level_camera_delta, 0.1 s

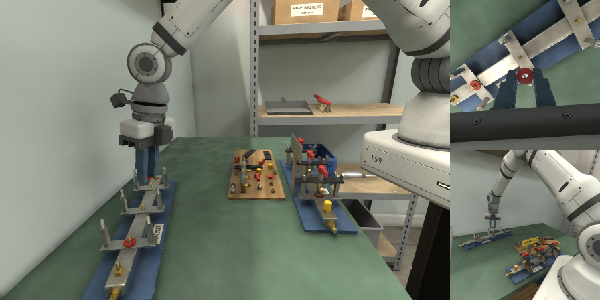R -174 202 466, -16 99 -1, 36 7 93, 21. Base. Camera 320, -1 31 95, 100 3 0

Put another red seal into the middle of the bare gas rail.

R487526493505473502479 B500500500
